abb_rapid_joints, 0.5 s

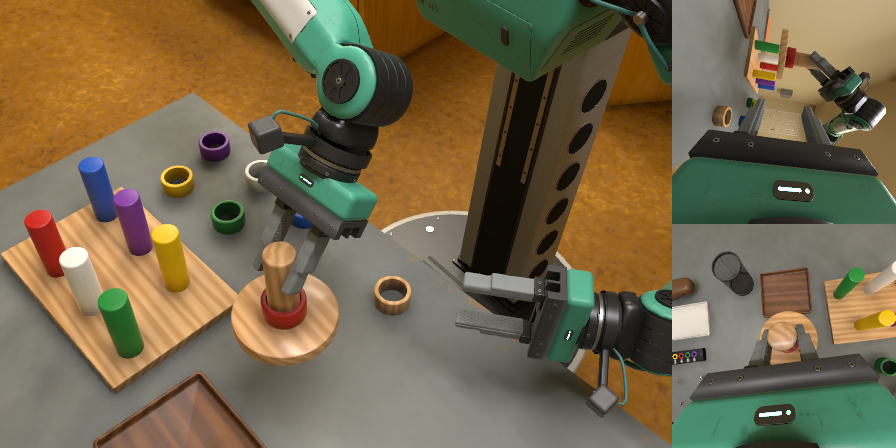R joints 107 -10 -107 80 -106 71 -90, 619 205 213, 57 6 -82, 11 -99 1, 34. L joints -21 28 26 123 112 -57 24, 450 326 146, 64 -77 0, 0 0 100, 55. Torso joints 632. Camera 869 614 791, -43 -54 -73, -78 62 0
T_ROB_R: MoveAbsJ [106.8,-9.6,-106.8,80.5,-106.5,70.8,-90.2], vmax, fine, tool0;
T_ROB_R: g_MoveTo 34.4;
T_ROB_L: MoveAbsJ [-20.9,27.7,26.0,122.8,111.8,-57.0,23.6], vmax, fine, tool0;
T_ROB_L: g_MoveTo 55.3;
Set_torso [632.0];

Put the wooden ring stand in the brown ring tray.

T_ROB_R: MoveAbsJ [98.2,-9.3,-105.7,59.8,-102.6,55.0,-127.6], vmax, fine, tool0;
T_ROB_R: g_MoveTo 24.2;
T_ROB_L: MoveAbsJ [-21.5,27.5,26.9,122.7,112.7,-57.7,23.0], vmax, fine, tool0;
